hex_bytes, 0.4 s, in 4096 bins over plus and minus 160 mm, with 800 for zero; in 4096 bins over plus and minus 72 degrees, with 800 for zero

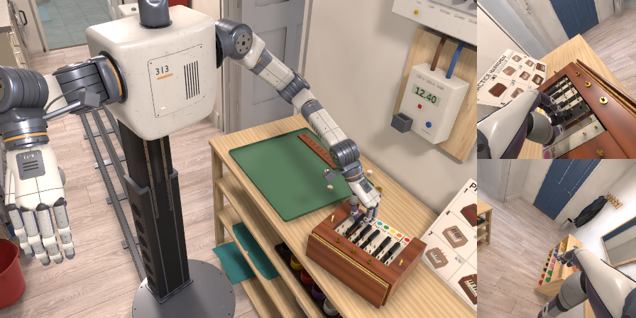R -280 479 438, 0 100 0, 37 0 -93, 96, tips 15 -12 123, 21 106 124, 4 106 125, -13 107 122, -28 104 102. L 388 918 872, 0 100 -4, -69 3 72, 7, tips 15 -34 124, 24 -57 125, 6 -56 125, -10 -43 56, -22 -42 51. Base. Camera 1056, 0 61 79, 100 0 0

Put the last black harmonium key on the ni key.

80080080080080080000080080080080080080080080080080080080080080080080280D8618047F8824FFF800800800800800800800800800800800800800800800800800800
